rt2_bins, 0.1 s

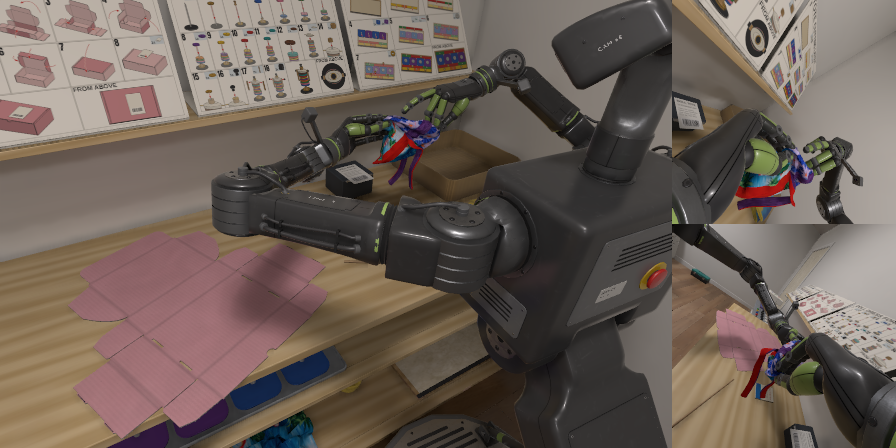R 479 -61 1087, 4 43 -90, 7 90 43, 0, tips 15 42 125, 24 50 126, 6 51 126, -15 129 112, -21 42 51. L 525 51 1102, -30 -94 17, -95 30 -1, 0, tips 16 -41 124, 24 -51 125, 6 -49 123, -13 -55 121, -25 -58 109. Base. Camera -291 546 1466, 75 -34 -57, -40 -91 2

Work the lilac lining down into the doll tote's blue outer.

0 129 132 127 127 127 125 255 128 128 128 128 128 128 128 128 128 128 128 128 128 128 128 128 128 128 128 128 128 254 128 128 128 128 128 128 128 128 128 128 128 128 128 128 128 128 128 128
